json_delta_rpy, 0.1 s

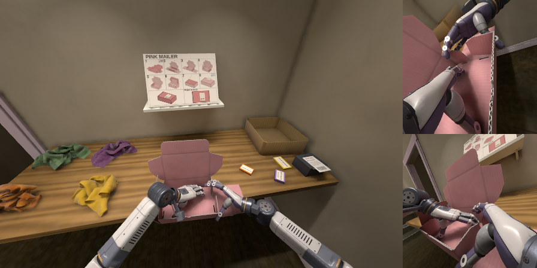R 463 -114 878, 5 91 -41, 92 11 37, 96, tips 12 -28 114, 21 114 119, 5 117 117, -9 130 105, -29 113 96. L 488 -21 816, 2 -2 -100, -50 87 -3, 96, tips 14 37 105, 21 -129 107, 4 -130 108, -12 -130 105, -30 -125 84. Base. Camera 132 -15 1461, 82 -14 -55, -17 -98 0

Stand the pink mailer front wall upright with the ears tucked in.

{"right": {"position": {"x": 0.3, "y": 0.1, "z": 0.5}, "rotation": {"roll": -0.1, "pitch": 0.1, "yaw": -0.1}}, "left": {"thumb": {"thumb_x": 1.0, "thumb_y": 0.1, "thumb_z": 0.5}}}
